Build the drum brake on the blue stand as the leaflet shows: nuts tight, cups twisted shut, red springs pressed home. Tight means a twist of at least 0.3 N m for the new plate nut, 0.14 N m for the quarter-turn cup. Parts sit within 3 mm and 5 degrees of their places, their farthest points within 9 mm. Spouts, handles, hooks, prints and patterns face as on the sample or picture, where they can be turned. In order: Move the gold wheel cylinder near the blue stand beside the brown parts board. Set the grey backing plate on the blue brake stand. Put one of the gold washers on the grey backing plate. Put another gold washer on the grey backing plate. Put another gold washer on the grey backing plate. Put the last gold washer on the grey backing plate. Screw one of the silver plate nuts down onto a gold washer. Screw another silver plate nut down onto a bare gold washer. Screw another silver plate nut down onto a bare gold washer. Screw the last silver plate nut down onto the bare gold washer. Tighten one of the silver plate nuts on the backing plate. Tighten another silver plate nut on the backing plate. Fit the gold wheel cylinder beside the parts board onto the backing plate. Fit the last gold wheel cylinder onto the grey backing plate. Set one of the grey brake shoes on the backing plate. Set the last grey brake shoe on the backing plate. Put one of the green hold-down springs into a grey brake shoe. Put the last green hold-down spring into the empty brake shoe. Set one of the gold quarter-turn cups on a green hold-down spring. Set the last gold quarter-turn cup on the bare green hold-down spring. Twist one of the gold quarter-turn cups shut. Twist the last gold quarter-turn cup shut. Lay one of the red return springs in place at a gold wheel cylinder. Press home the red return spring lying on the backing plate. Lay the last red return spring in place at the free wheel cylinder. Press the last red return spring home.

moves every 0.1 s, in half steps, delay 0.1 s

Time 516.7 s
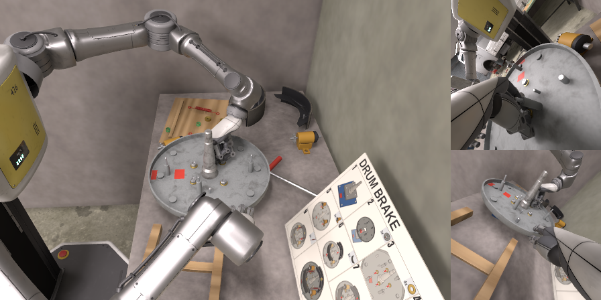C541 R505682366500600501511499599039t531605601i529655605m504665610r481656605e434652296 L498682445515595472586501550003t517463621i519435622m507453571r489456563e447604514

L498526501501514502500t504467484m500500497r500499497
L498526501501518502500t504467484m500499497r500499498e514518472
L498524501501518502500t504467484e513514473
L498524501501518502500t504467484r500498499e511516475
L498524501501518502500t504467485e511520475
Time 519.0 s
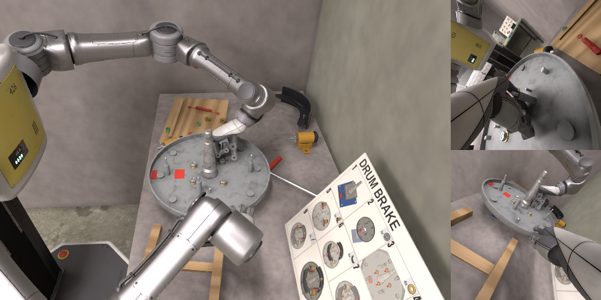C541 R505682367500600501511499599039t531605601i529655605m505665610r481656605e434652296 L498682446500595469600502506004t518462620i518433623m507452568r489453560e453607500

L494496495t500501500i500499500
L495494494
Lt500501500
Li500498500
L496496501
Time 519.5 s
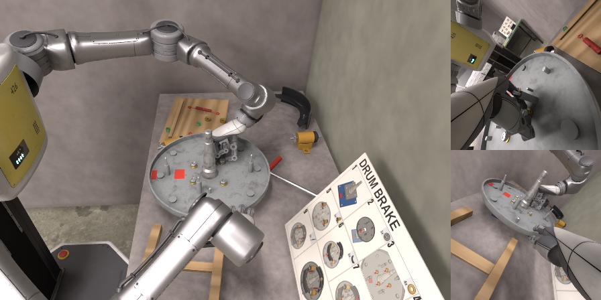C541 R505682366500600501511499599039t531605601i529655605m505666610r481656605e434652296 L498681445500595469600502505007t517464621i518431623m507452568r489453560e454606500

hold
L498496501t500499499i499501500
hold
Li500501500
hold
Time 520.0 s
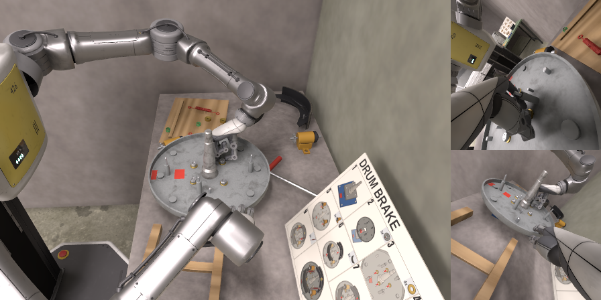C541 R505682366500600501511499599039t531605601i529655605m505666610r481656605e434652296 L498681445500595469600502505006t517464620i518432623m507452568r489453560e453605500

hold
L496478501
Rm499496504 L496454501500498500500
L490426507501492502500t500500501i500499500m500500502r500501502e495458514
L483416515502484506500t500503501m500501506r500502505
L466426527502466513500t499504502i500499501m500500506r500501506
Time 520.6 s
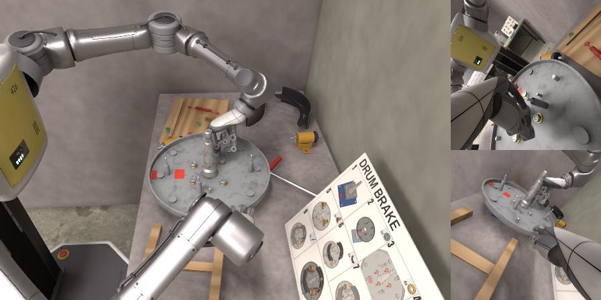C541 R505682366500600501511499599039t531605601i529655605m504665610r481656605e434652296 L496666446500595470599504513007t517466621i518431623m507453572r489455564e452598505

L451450541502448520500m500500507r500501506
Rm500496505 L442474550500438524500m500500506r500501505e450478588
L442492547499440526500m500501505r500502504
L457526533499456518500t500501500m500500502
Rm500497503 L475558520498476511500m500500501
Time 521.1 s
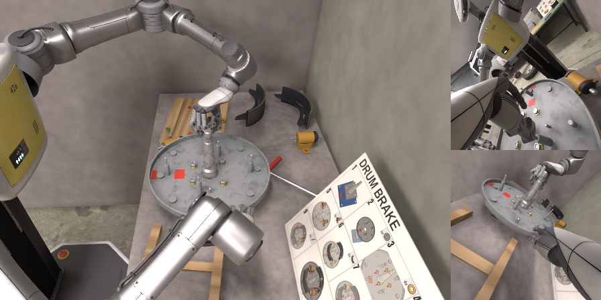C541 R505682367500600501511499599039t531605601i529655605m504665611r481656605e434652296 L484663456497595470582519553010t517468622i518430624m507453579r489457570e439593525

L490564507499490506500r500500501
L497550502e505526494
L497526500e510514490
hold
hold
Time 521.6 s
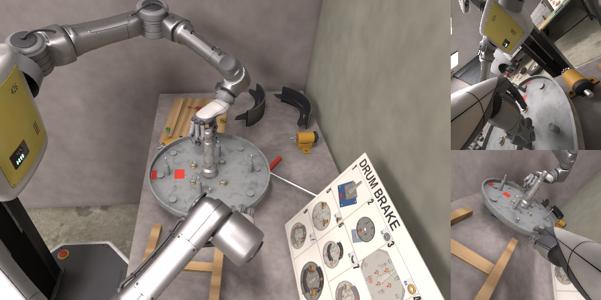C541 R505682367500600501511499599039t531605601i529655605m505665610r481656605e434651296 L483673457496595470579521557011t517469622i518430624m507453580r489457571e439598526

hold
Rm500497504 Li500499500
Lt499503504i499494505m499500505
Lt497514510i498481511m499496523
Lt494529512i504468511m498472546
Rm500498503 Lt494534507i507468505m499446547
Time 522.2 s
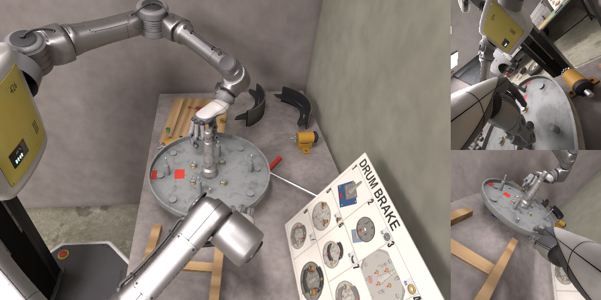C541 R505682367500600501511499599039t531605601i529655605m505666610r481656605e433652296 L483673457496595470579521557039t513483633i517409635m505447607r489457571e439598526

Lt496527501i506480500m500446528
Rm500498502 Li505491499m502462508
Rm500497503 Lm502483500
Rm500497503
Rm500499501 L498496501t500501500
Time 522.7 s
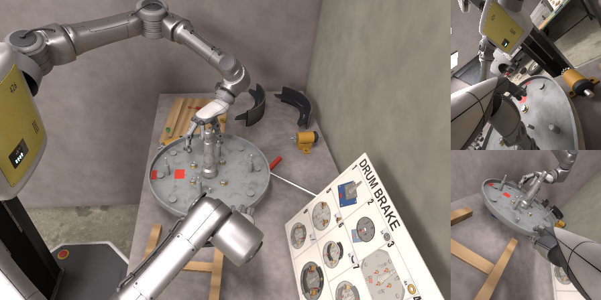C541 R505682367500600502511498599039t531605601i529655605m505664612r481656605e433652296 L483673457496595470579521557104t509510633i526389635m507388635r489457571e439598526

L497482502500498500500m500499500
Rm500499500 L492466506498492501500t501495501i500501500m500502500
Rm500499500 L477464516496478508500t501491501i500504500m500506500e465500540
Rm499499499 L461472531492462513500t502489501i500506500m500509500e439508566
Rm499499499 L449486542489450518500t502490500i500506499m500510500e413528585
